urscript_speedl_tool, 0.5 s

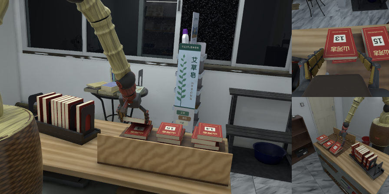R -32 477 1259, 15 84 52, 96 0 -27, 112. Base. Camera 588, 1 27 96, 100 -5 0

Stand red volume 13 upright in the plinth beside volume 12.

speedl(in_tool([0.059, -0.002, -0.025, 0.01, -0.40, 0.00]), a=5)
rq_move(57)
set_base([0.000, 0.000, 0.000])
